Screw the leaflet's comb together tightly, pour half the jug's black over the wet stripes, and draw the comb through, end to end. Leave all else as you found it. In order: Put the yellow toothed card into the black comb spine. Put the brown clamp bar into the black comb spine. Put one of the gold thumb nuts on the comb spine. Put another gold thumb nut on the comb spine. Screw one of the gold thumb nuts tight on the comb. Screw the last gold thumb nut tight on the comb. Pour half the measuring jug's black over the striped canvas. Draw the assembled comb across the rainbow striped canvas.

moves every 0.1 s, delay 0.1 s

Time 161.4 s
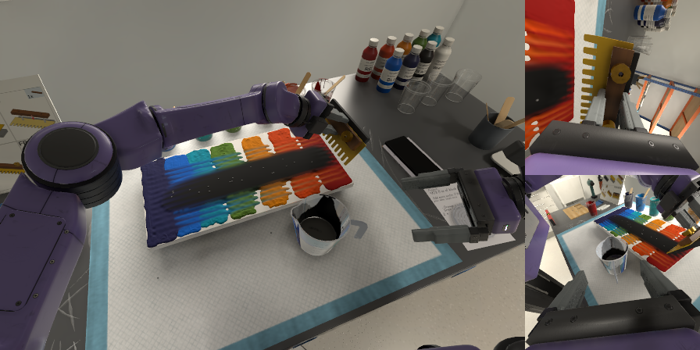C552 R564597311413547515517500599094e627553222 L549605375581551529548414517027e441561306 E495552

L448497460493500520500
L443497455492500522500
L442497455492500522500
L442498455492500523500
L443498455491500523500
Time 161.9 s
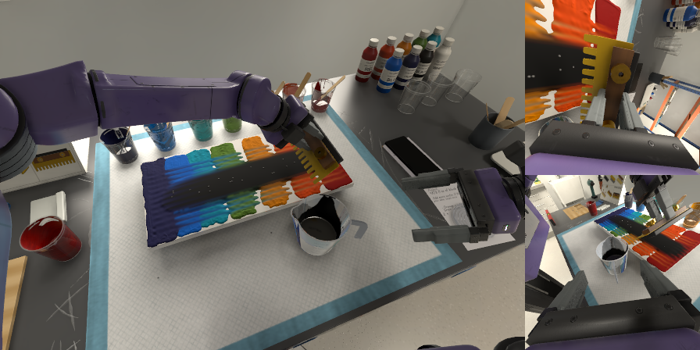C552 R564597311413547515517500599094e627553222 L528604358564573523569432524027e430540299 E495552

L444498453491500523500e488458467
L451501450491500522500e493462467
L459506446492500521500e500465469
L470513441493500520500e507470472
L477518438493500519500e513473474
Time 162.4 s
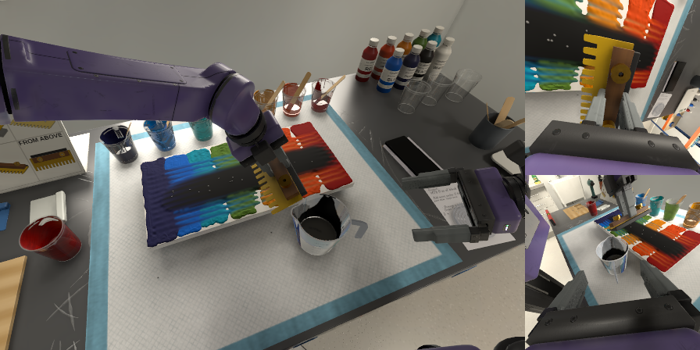C552 R564597311413547515517500599094e628553222 L507604338538591514586460531027e424522286 E495552

L483521435493500518500e519477476
L485522434493500518500
L486522433493500518500
L486523436493500518500
L488526446494500515500
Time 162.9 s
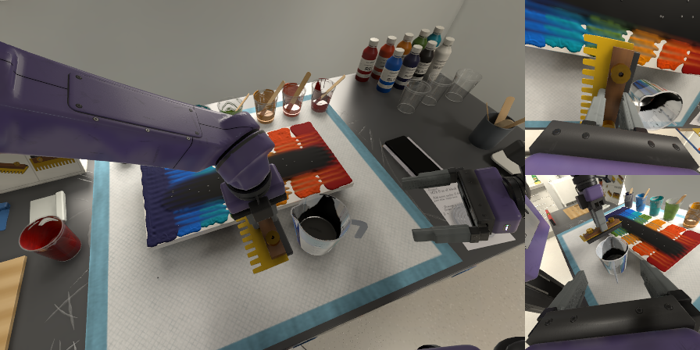C552 R564597311413547515517500599094e627553222 L500613311513599505593486533027e431512275 E495552

L491530460496500511500
L495535476497500506500e527503505
R500500500 L498537488e526508511
L499534496499500501500e522510512
L499529499
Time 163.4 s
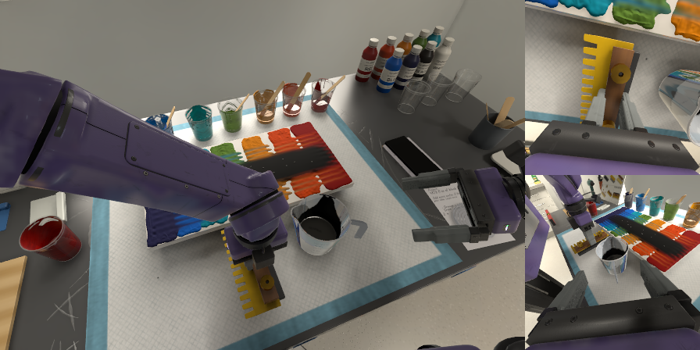C552 R564597311413547515517500599094e627553222 L498627298500600500594500534027e442511275 E495552

L499521500
L499514500
L500508500
hold
hold
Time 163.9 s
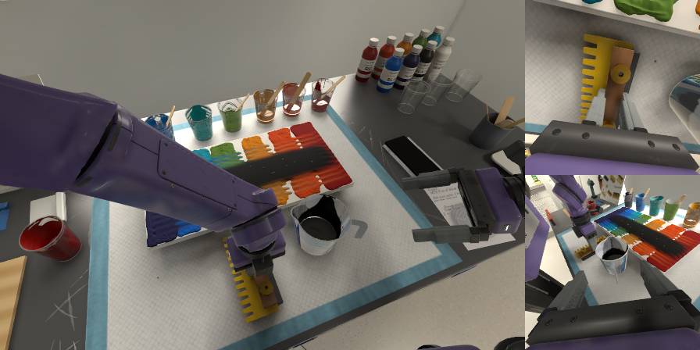C552 R565597310413547515517500599094e627553222 L497635298500600500594500533027e448515278 E495552

hold
hold
hold
hold
hold
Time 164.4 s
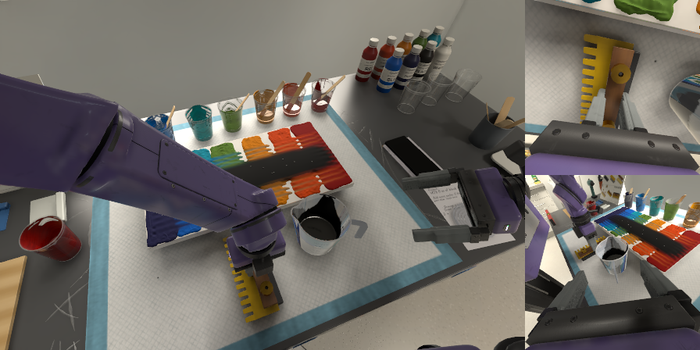C552 R565597311413547515517500599094e627553222 L497635298500600500594500533027e448515278 E495552

L500500499500500500540
L500500499500500500540
L500500500500500500540
L500500500500500500527
hold
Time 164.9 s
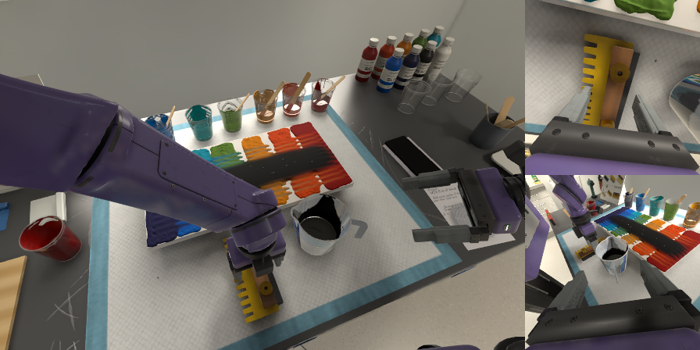C552 R564597311413547515517500599094e627553222 L497635298500600500594500533090e448515278 E495552

hold
hold
hold
L500498500
L500485500
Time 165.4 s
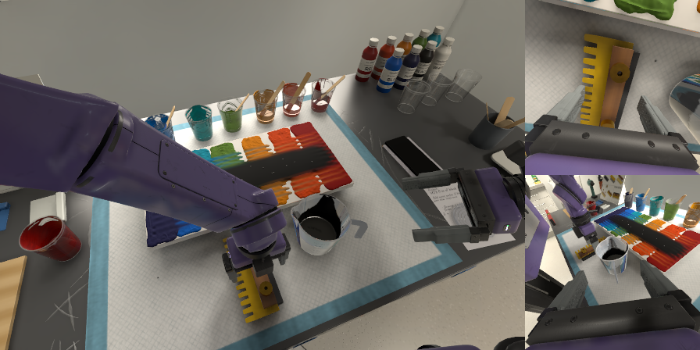C552 R564597311413547515517500599094e627553222 L497635298500600500594500533094e448515278 E495552

L499471500
L497462501
L492461503501500499500
L480463511502500495500
L467465518504500489500e438492477
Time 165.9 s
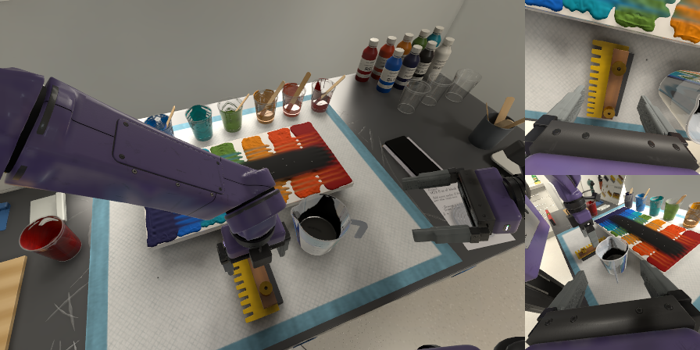C552 R565597311413547515517500599094e627553222 L496623298501600501594499533094e440511274 E495552

L455467525505500485500e423499473
L449469527506500482500e416508469
L446471527506500482500e410522469
L446472526507500482500e404541468
L445476521507500482500e401562464
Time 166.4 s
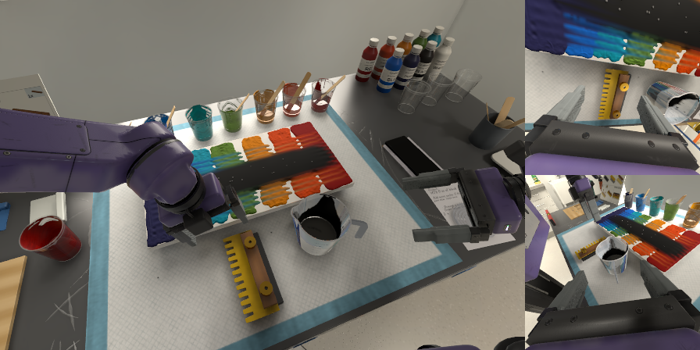C552 R565597311413547515517500599094e627553222 L477609309524597508591474532094e409512263 E495552

L443479515507500481500e405582457
L442484508508499480500e417598447
L443487503508499479500e435613441
L449491498507500480500e456627446
L454492497507501481500e481630456
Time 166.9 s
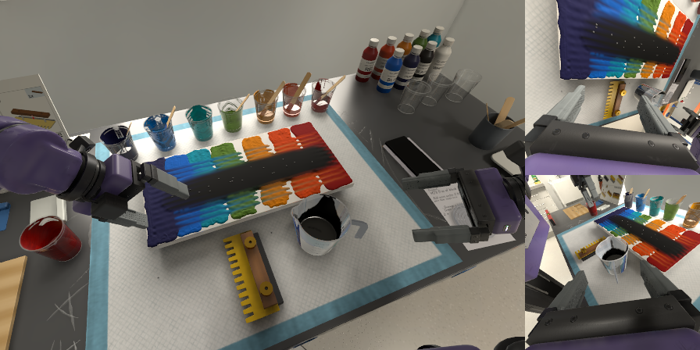C552 R565597311413547515517500599094e628553222 L453600314552583519579445528094e371546244 E495552

L455492497506501482500e500615462
L449492497506500481500e512587459
L450492496506499482500e515555461
L464495496504499488500
hold
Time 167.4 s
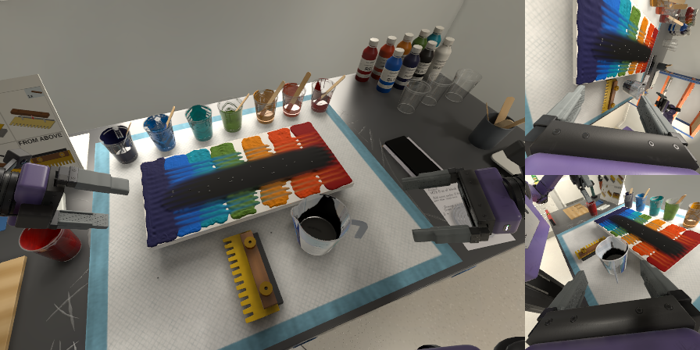C552 R565597311413547515517500599094e628553222 L434596312573563526560423521094e369591225 E495552

hold
L499500501
hold
hold
hold
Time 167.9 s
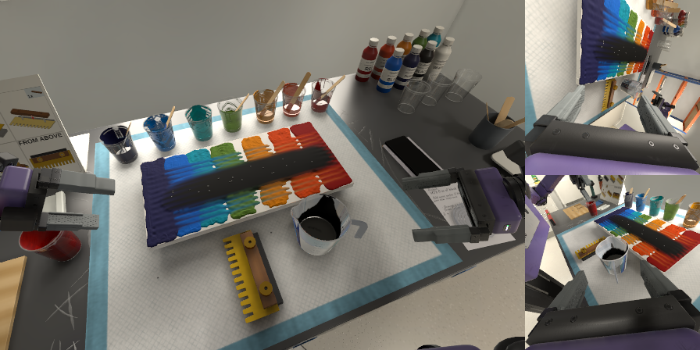C552 R564597311413547515517500599094e627553222 L431596312574561527558421520094e370593222 E495552

hold
L500500501
hold
hold
hold
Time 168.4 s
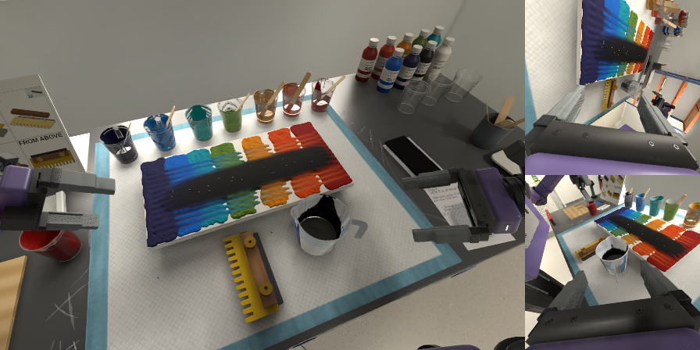C552 R565597311413547515517500599094e627553222 L431596312574562526558421520094e370593222 E495552

hold
hold
hold
hold
hold
